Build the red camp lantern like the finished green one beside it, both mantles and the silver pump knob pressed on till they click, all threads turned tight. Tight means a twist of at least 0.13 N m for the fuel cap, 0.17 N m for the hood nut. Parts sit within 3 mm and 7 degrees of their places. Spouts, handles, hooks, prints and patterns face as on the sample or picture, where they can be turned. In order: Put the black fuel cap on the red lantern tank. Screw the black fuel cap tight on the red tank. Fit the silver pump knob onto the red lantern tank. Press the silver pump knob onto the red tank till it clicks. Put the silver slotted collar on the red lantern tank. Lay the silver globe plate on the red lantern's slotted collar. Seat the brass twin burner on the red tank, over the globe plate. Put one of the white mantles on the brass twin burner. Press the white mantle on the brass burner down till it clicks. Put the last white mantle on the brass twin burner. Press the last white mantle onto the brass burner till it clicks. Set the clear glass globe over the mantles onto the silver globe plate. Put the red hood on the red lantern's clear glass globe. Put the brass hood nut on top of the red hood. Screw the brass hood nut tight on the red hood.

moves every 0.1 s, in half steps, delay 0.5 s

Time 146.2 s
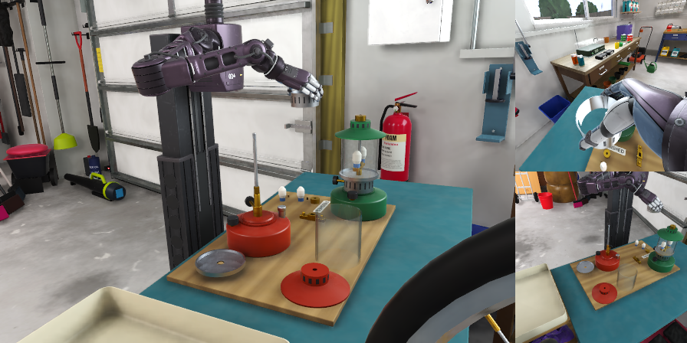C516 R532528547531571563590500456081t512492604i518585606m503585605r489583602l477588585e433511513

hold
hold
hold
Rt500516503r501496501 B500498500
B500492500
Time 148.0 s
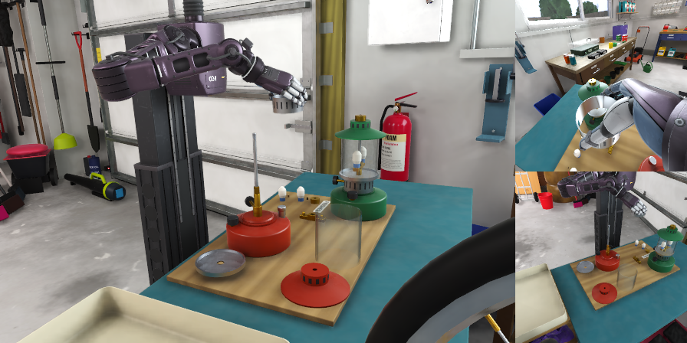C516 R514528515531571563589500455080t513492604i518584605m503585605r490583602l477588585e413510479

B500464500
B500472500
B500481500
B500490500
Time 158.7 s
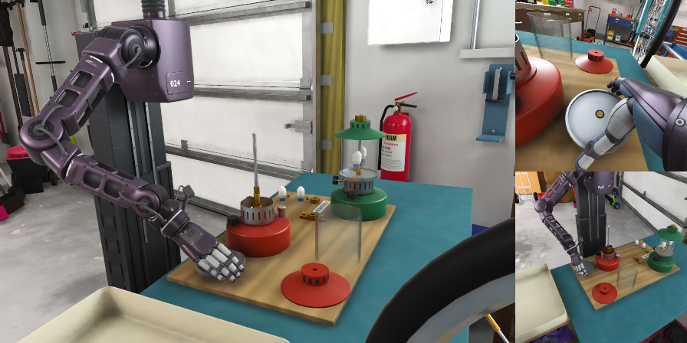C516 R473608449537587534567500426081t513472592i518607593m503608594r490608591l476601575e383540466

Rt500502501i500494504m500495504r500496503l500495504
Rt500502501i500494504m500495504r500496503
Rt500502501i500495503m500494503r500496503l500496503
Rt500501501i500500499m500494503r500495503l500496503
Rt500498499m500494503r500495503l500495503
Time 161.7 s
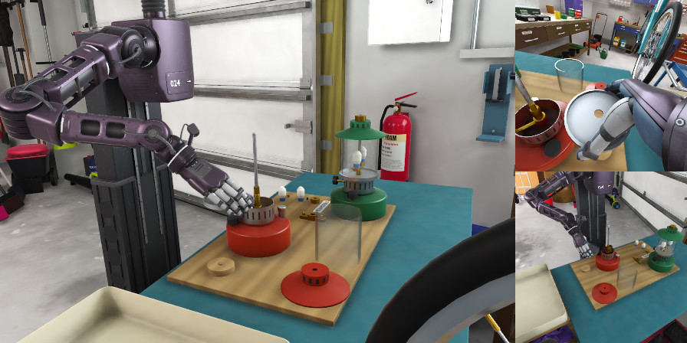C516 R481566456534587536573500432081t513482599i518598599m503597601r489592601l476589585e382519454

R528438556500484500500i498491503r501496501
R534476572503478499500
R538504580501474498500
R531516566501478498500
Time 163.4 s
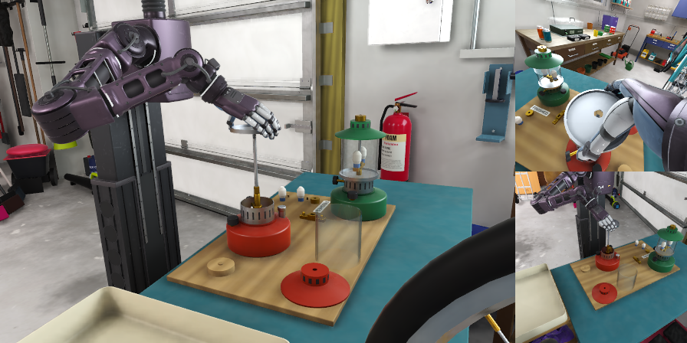C516 R494541479525585546589499454081t513481599i518598599m503596601r490592601l476589585e400525451

R501558503i498491504m502494502
R502568501
R502574501
R501576503
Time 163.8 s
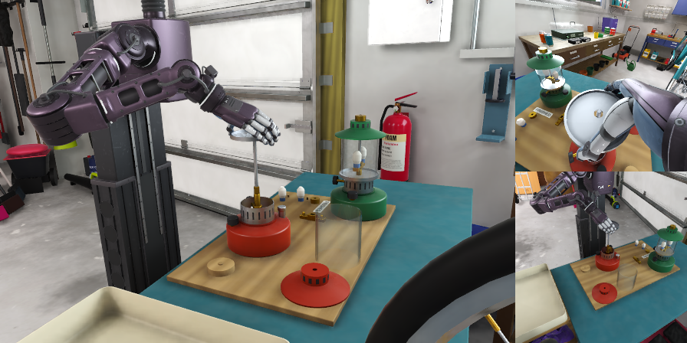C516 R494546479526583549589499454081t513481599i518598599m503596601r490592601l476589585e398527452

R501572503500502500500
R501556503
R501540503
R500520500
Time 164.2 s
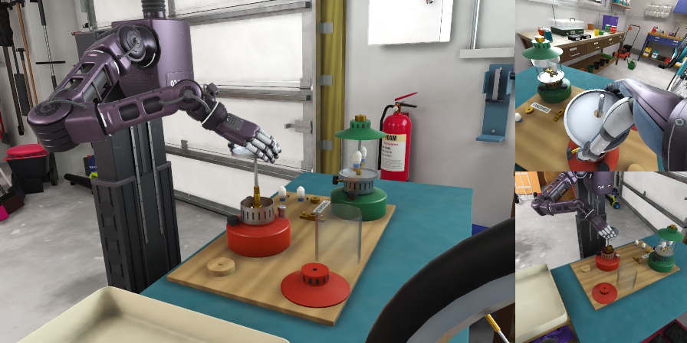C516 R494560479526583549589499454081t513481599i518598600m503596602r490592601l476589585e396532456

R501510503
R501504503
hold
hold
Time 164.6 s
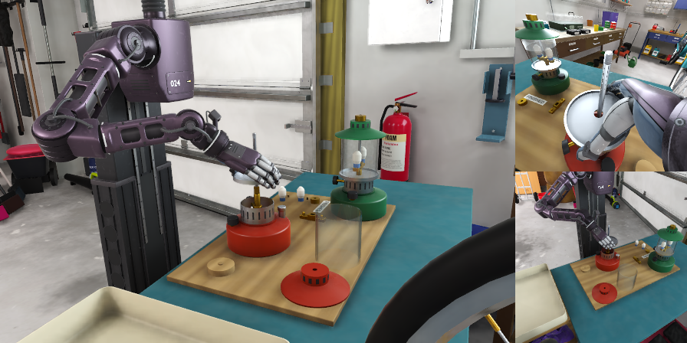C516 R494572479527583549588499453081t513481599i518598600m503596602r490592601l476589585e395537459

hold
R500500500
R500504500503500499500
R500508500504500498500
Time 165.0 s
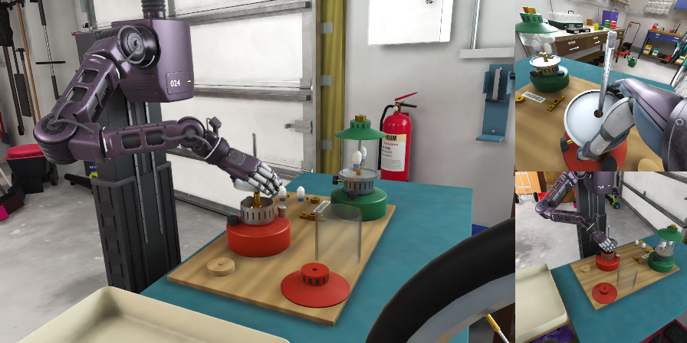C516 R494574479527583549588499453081t513481599i518598600m503596602r490592601l476589585e395538460

R500510500
R501512503
R501512503
R501510503t499504501r500497501
R502510501
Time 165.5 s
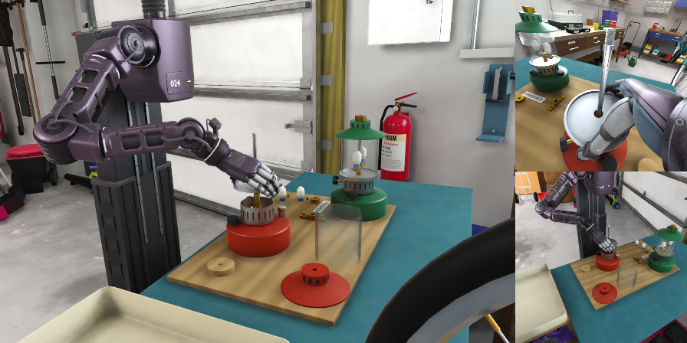C516 R494575479528582550588499453081t513481599i518598600m503596602r490592601l476589585e394538460

R502510501
R502510501
R501512503
R501512503
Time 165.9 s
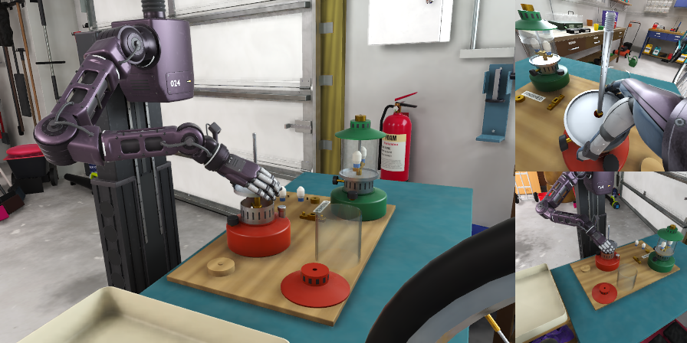C516 R494577479528582550588499453081t513481599i518598600m503596602r490592601l476589585e394539461

R501512503
R501510503
R501510503
R501510503
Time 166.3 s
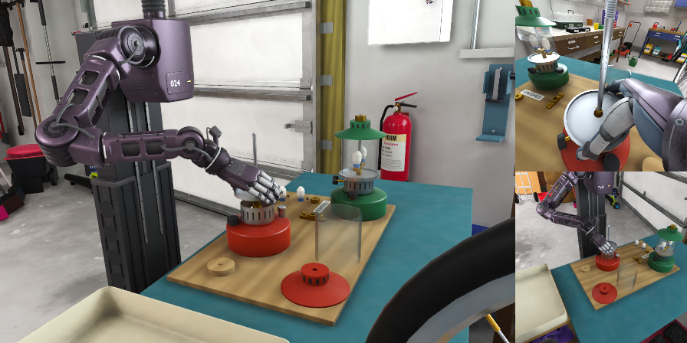C516 R494580479528582550588499453081t514481599i518598600m503596602r489592601l476589585e394540461

R501512503
R501512503
R502510501
R502508501
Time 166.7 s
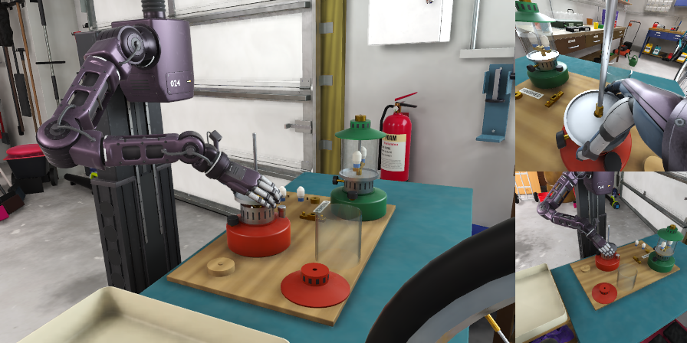C516 R494582479528582550588499453081t514481599i518598600m503596602r489592601l476589585e394540462

Rt497504501i498490503m501494501r502497501
R501502503
hold
hold
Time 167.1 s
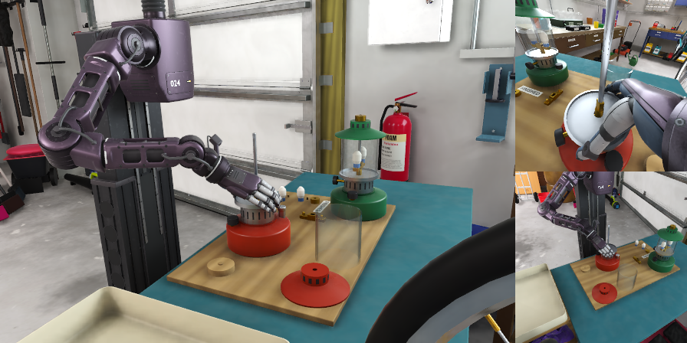C516 R494584479528582550588499453081t514481599i518598600m503596602r489592601l476589585e395541463

Rt501503502i498493503m501496501r501498501
Rt499501500i499498501m500499500r500499500
Rt500499499i500501499m500501499r500501499l500501499
R501500503t500498499i500503498m500503498r500504498l500503498
Rt500495497i500505497m500505497r500505497l500505496
Rt496493495i500507494m500508494r500512492l500509493
Rt497495496i500504497m500506495r500509494l499509493
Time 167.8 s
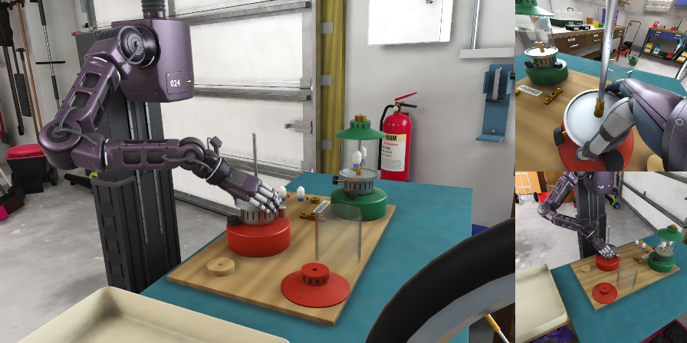C516 R494584479528582550588499453081t514480598i518598599m503596602r490592601l476589585e395541463

Rt499499498i500501499m500503497r500507495
Rt501501500l500503497
Rl500501499
hold
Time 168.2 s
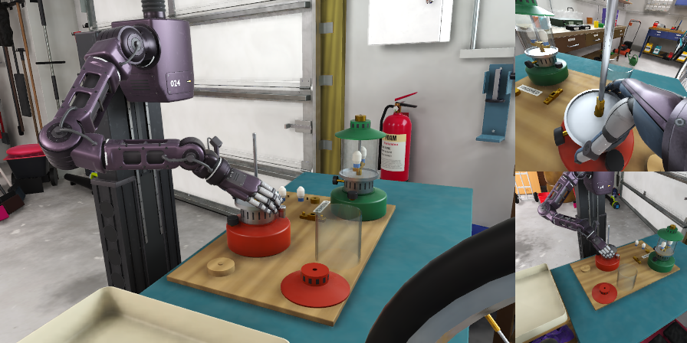C516 R494585479528582550588499453081t514475596i518603596m503602598r490598597l476594581e395542463

hold
R495486492
R491468485
R489444481
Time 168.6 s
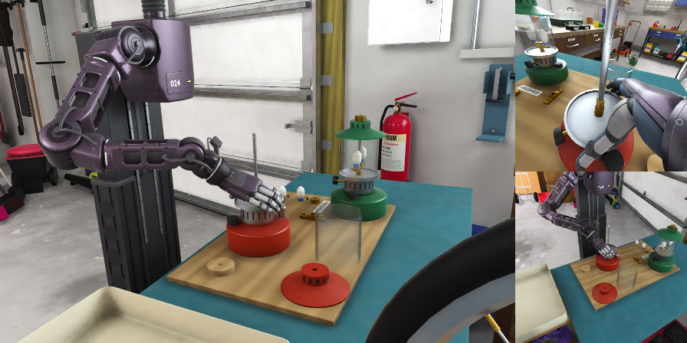C516 R494585479528582550588499453081t513474594i518604595m503605595r490605592l476601575e395541463

R488426485
R494406498499502502500
R502396516499504502500
R514392530499504502500
R523396541497504501500
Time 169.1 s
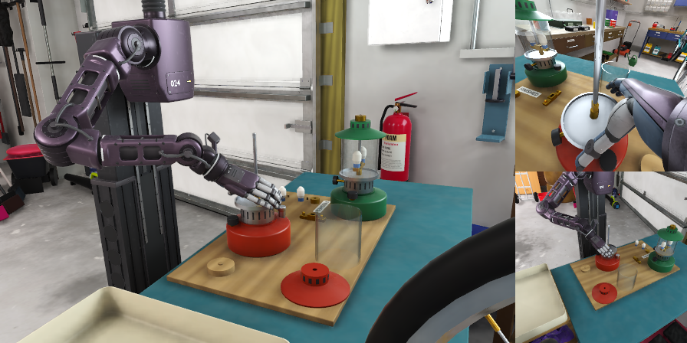C516 R492577476528582550588499453081t513474594i518604595m503605595r490605592l476601575e393537460

R538414556496504502500
R552436567496502502500e601524499
R567474577498500503500e613516502
R571512578496498502500e605508507
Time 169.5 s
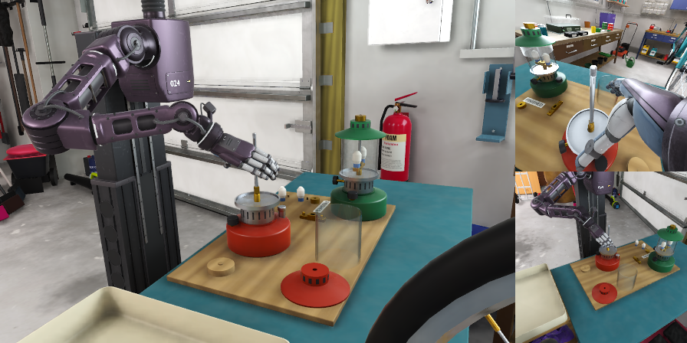C516 R493556479528583548587499450081t513474594i518604595m503605595r490605592l476601575e394530455

R568548568496498502500e583518519
R560574554496500502500e561536535
R554590542496500502500e541548543
R546598535e526550548
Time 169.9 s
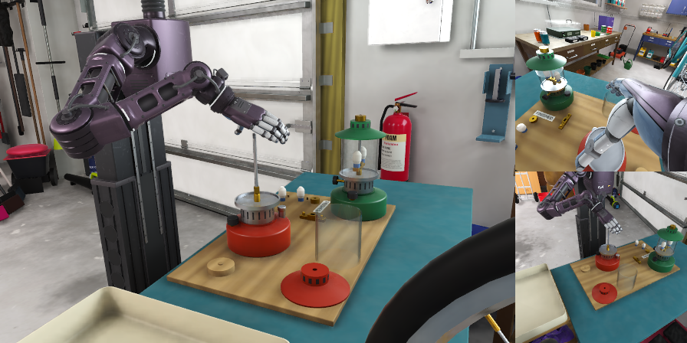C516 R504546492527584546586500449081t513474594i518604595m503605595r490605592l476601575e413534455

R542604527497500501500
R539606521496502502500
R536608519
R534608517497500501500
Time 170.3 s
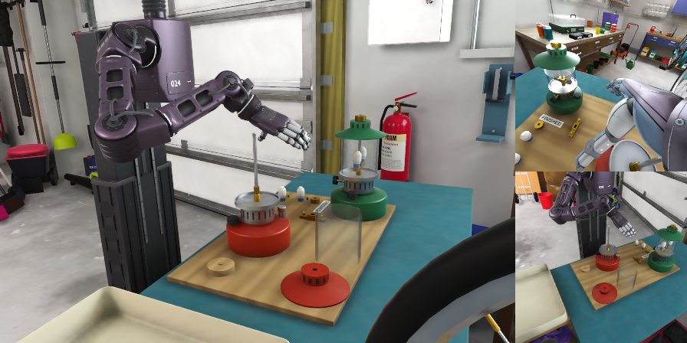C516 R515559502526586544586500450081t513474594i518604595m503605595r490605592l476601575e427540461

R532610514497500501500
R529606510497502501500
R522582507497502501500
R511554505
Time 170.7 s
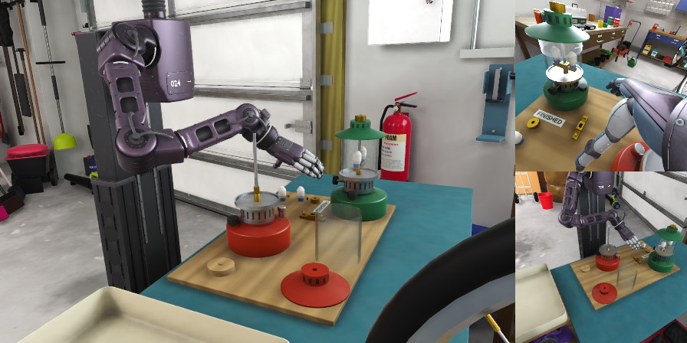C516 R524579506524587542586500449081t513474594i518604595m503605595r490605592l476601575e431549470

R503528502
R500514500
hold
hold
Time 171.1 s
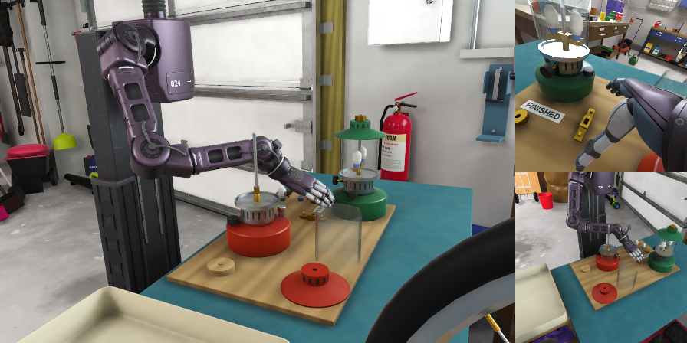C516 R530599509524588541586500450081t513474594i518604595m503605595r490605592l476601575e435555480

R501500503
hold
hold
hold
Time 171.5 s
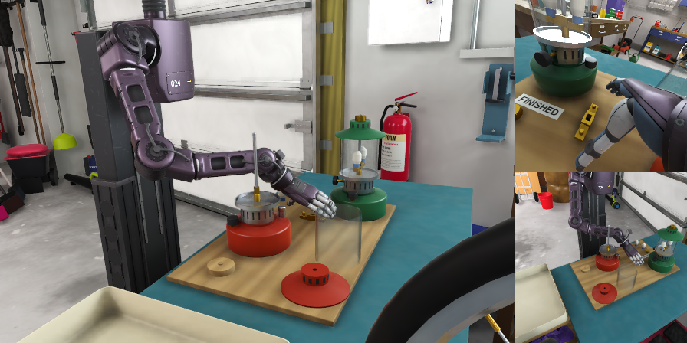C516 R530603508524588541586500449081t513474594i518604595m503605595r490605592l476601575e436556481

Rt500500501i499499501m500499501
Rt500503503i498496503m500483504r499492504l500499501
Rt501508506i496491507m500453497r499462505l501482512
Rt502512508i496487508m501441479r501435485l504451510
Rt501512506i497488506m502453467r502441463l506437487
Rr504468460l506453464
Rt498504501l504479467
Rm501498494l501497483
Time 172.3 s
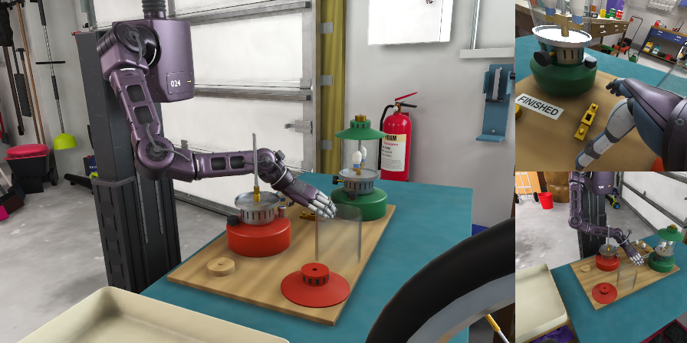C516 R530603509524588541586500449081t513476596i517602596m503594598r489600595l476600576e436556482

Rm500499496l500500495
Rr500500499l500501497
hold
Rm500500499
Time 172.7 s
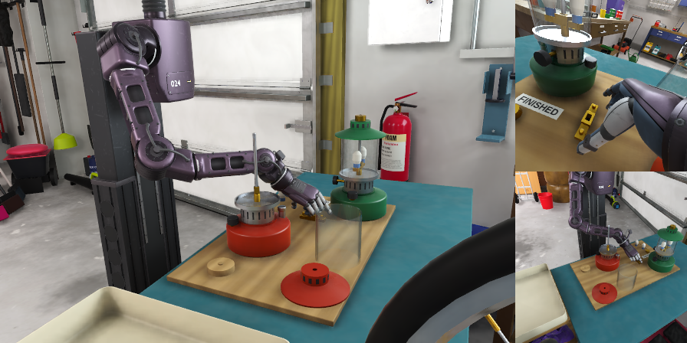C516 R530603509524588541586500449062t514489603i513589604m505538568r492534560l482533561e436556482

hold
hold
hold
hold
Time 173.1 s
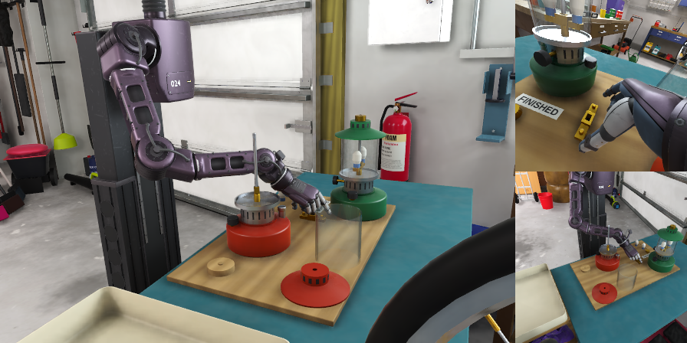C516 R530603509524588541586500449061t512490603i513589604m505537562r492533556l482533550e436556482

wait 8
R500506507
R500514512499498502500
R502520516
R505524515
R504524512
R503520509
hold
hold
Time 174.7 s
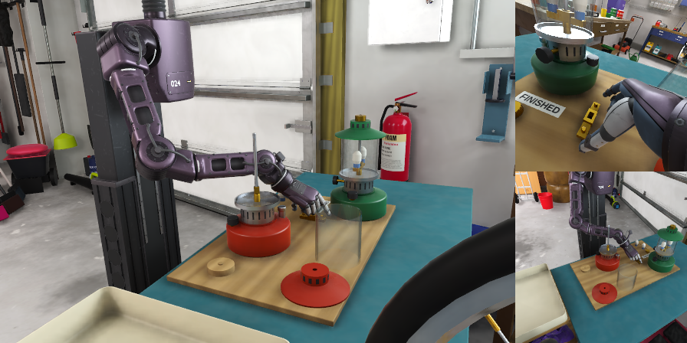C516 R530606510523588541587500450061t512490603i513589604m505537562r492533556l482533550e436556483

R499500502
hold
hold
hold
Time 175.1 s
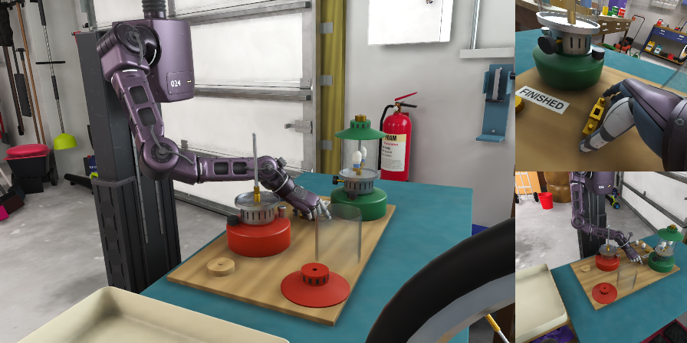C516 R531610512523588541587500450061t512490603i513589604m505537562r492533556l482533550e437557486

R501500503
Rt500504501i499496501
Rt500511502i499490502
hold
Rt500508501i500493501
Rt500501500i500499500
Rt500508501i501492501m500500499r500500499l501500499
Rt500516501i501485501m500500497r500500497l501500498
Rt501521501i501481501
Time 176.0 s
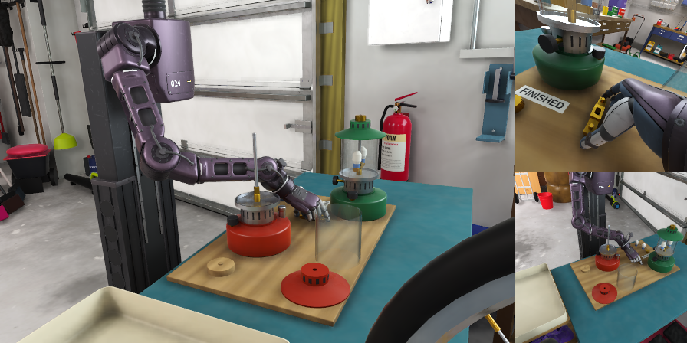C516 R531610512523588541587500450049t513497604i512581605m505537562r492533556l482533550e437558486

R501500503498500499500m500500497l500500498
Rt501521500i501482500m500500497r500500498l500500498
Rr500500498
Rm501500497r500500498l501500498
Rr500500498
hold
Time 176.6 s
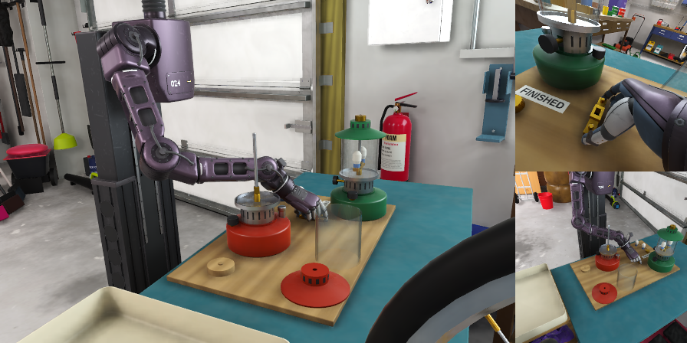C516 R531610512523588540587500450046t513499605i512579606m505537559r492533553l482533548e437558486

R502496501m500500498r500500498l500500498
R502482501
R499462502500498500500
R493436503500494500500i501481501m500501499r500501499l500501499
R487416501500490500500
R483402501500484500500e496464445
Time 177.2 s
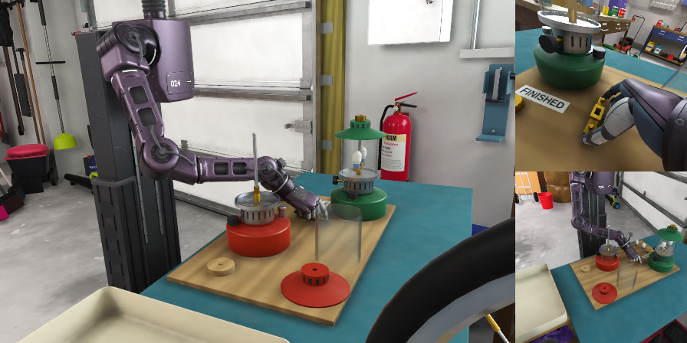C516 R531609512523589540587500450046t513499605i513579605m506537554r492533550l482533545e437558486

R478396500500480500500e499456440
R477394499500478500500r499501499l500501499e501454441
R475396498500478500500e502454446
R473396497500478500500e502448446
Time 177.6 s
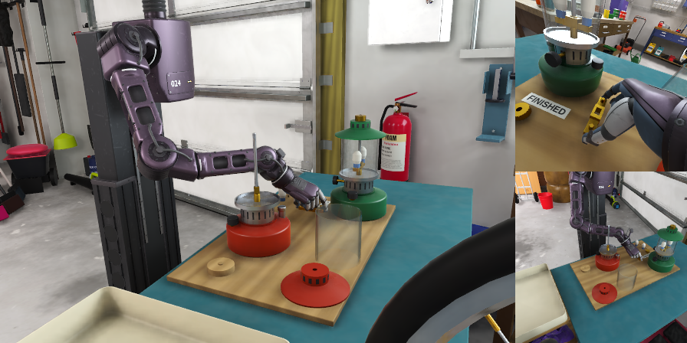C516 R530596512521589541589500454046t512500605i513580605m506538553r492534548l482534543e436555481

R471398493500478500500
R469398489499476502500t502519500r500501499
R465400484499472502500
R462404478502470501500
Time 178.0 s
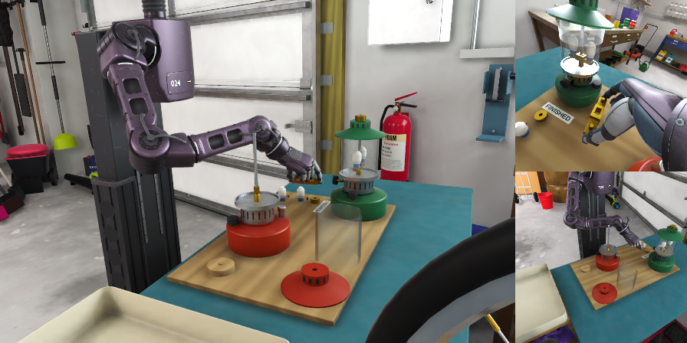C516 R525577511516589544594500466046t512500605i513580605m506538553r491535548l482535543e436546469

R457410467502470501500
R449422454500468500500
R442438443500464500500
R438460431502464501500
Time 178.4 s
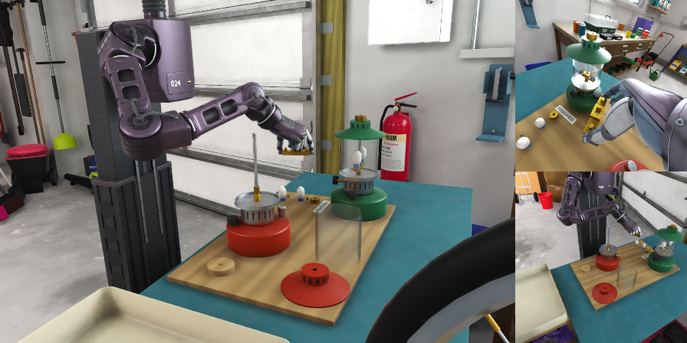C516 R518555508507589545599500484046t513500605i513580605m506538553r491535547l482535542e436535459

R438478423502466501500
R443488420500470500500
R454492424500476500500
R472496444500486500500
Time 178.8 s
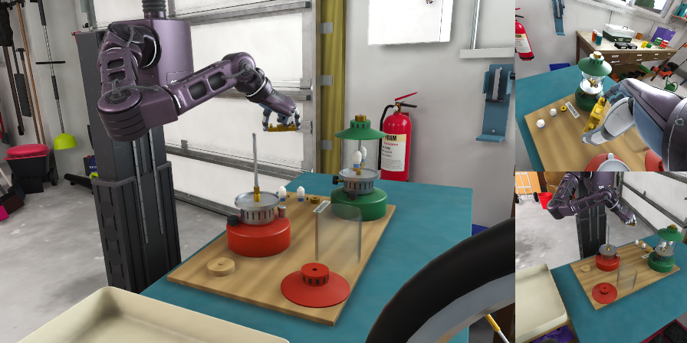C516 R508542500498589546600500504046t513500605i513580605m506538553r491536547l482535542e428523450

R487500465499494502500
R497502483
R500500493
hold
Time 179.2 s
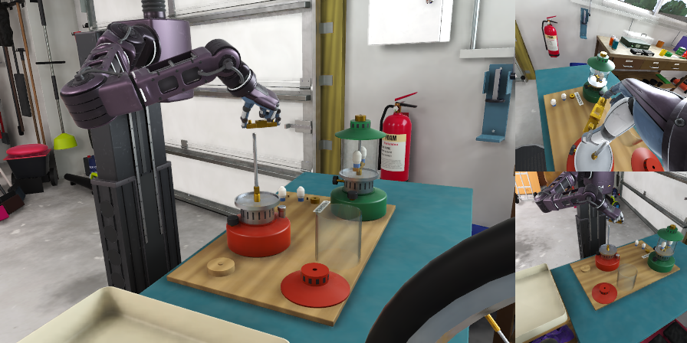C516 R496538484489589545597500525046t513500605i513580605m506538553r491536547l482535542e416517446

hold
hold
hold
hold
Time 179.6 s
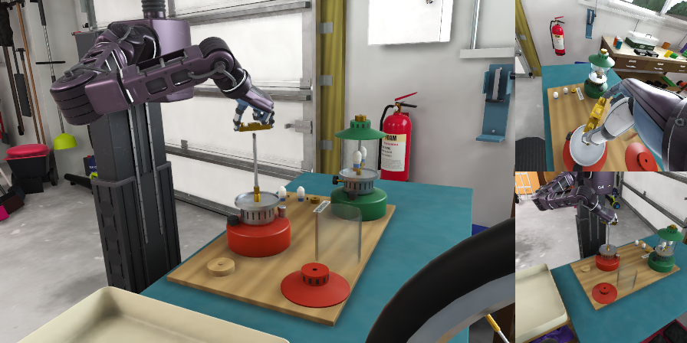C516 R494539479487589544596501527046t513500605i513580605m506538553r491536547l482535542e414516446

R499500504
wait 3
R499506502
R500516500
R500524500
R499528502
R498540503
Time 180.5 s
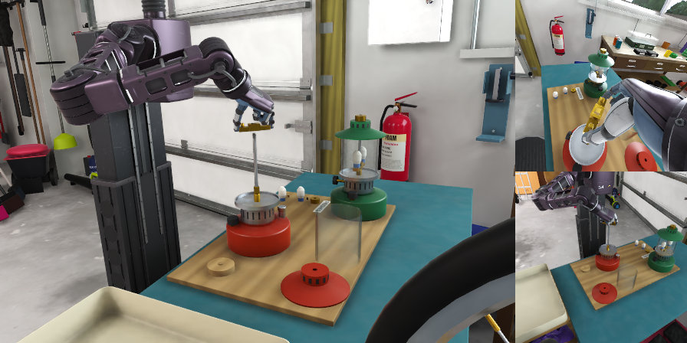C516 R494539479487589544596501527046t513500605i513580605m506538553r491536547l482535542e414516446

R499552504
R501566503
R501576503
R499582502
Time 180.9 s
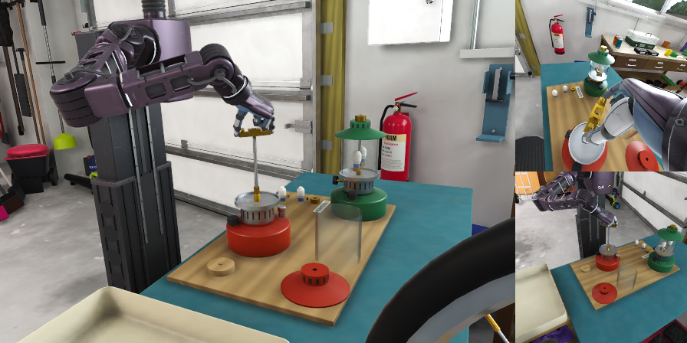C516 R494543479487589544596501527046t513500605i513580605m506538553r491536547l482535542e413517447

R499580502
R499564502
R501544503
R501524503
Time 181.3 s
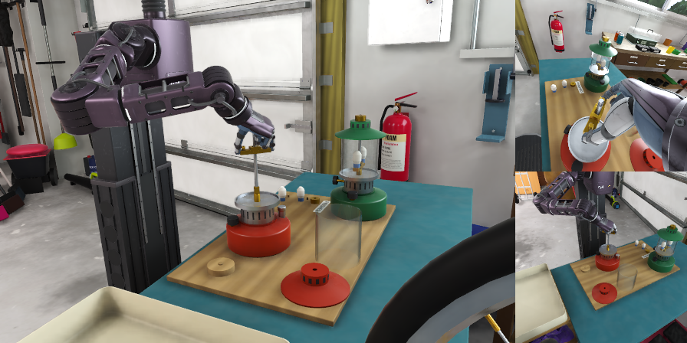C516 R494558479487589545596501527046t513500605i512580605m506538553r491536547l482535542e412522448

R501510503t500519500r500501500
R501502503
hold
hold
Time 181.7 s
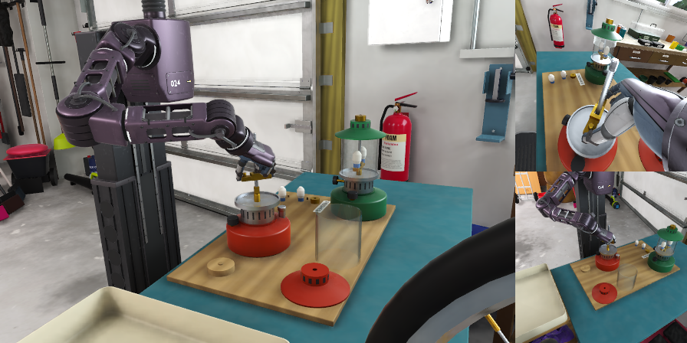C516 R494570478487589545596501527046t513500605i512580605m506538553r491536547l482535542e412528451

hold
R499500502500498500500
R499504502
R501506503500498500500
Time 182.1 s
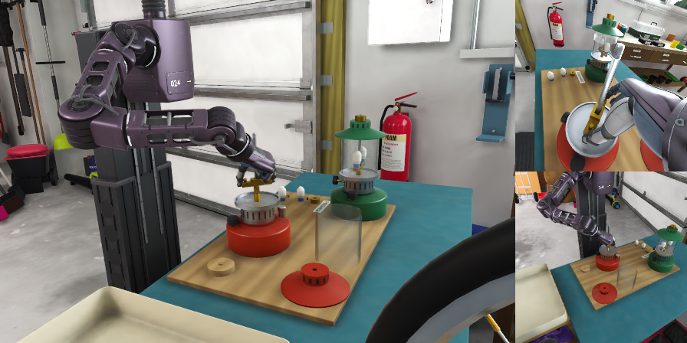C516 R494572479487589544596501527046t512500605i513580605m506538553r492536547l482535542e412529451

R501508503500498500500
R500510500
R500510500
R501508503
R501508503
R499510502
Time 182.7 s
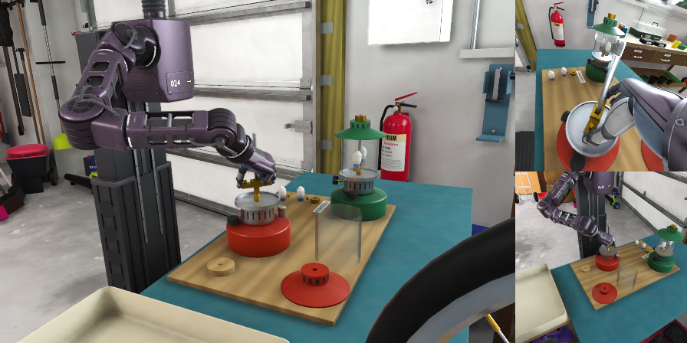C516 R494573479486589544596501529046t512500605i513580605m506538553r492536547l482535542e413529452

R499510502
R501508503
R501506503
R501504503
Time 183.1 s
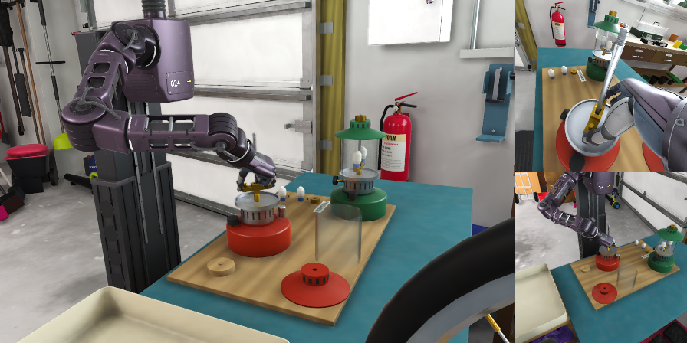C516 R494575478486589544596501529046t512500605i513580605m506538553r492536547l482535542e413530452

hold
hold
R499502502t501510501i500490501
Rt499500500i499500500
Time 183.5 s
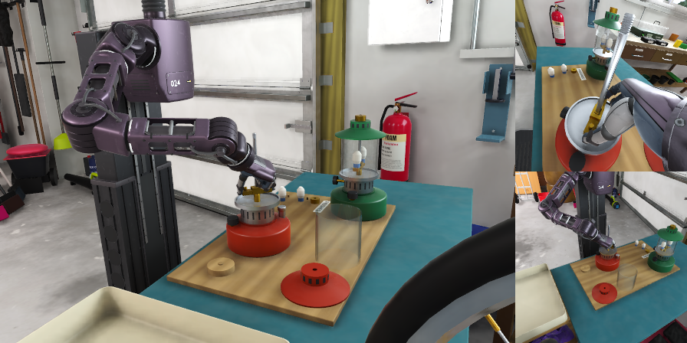C516 R494577478486589544596501529046t513500605i513580605m506538553r492536547l482535542e413531453

Rt500498500i500502500
R501500503t499496500i500504500
Rt500494500i501505500m500499502r500500501l500499501
Ri500503499m500500505r500497503l500498504
Rm500500505r500499504l500499503
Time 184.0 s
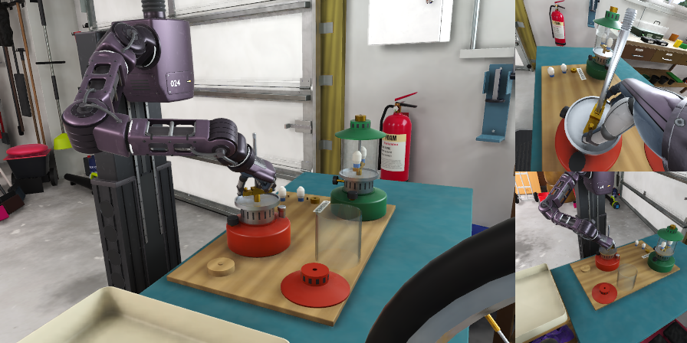C516 R494577478486589544596501529048t513498604i512581605m506538553r492536547l482535542e413531453

Rm500500505r500498504l501498503
Rm500499504r500500505l501499504
Ri500504499m500499504
hold
Rr500500502
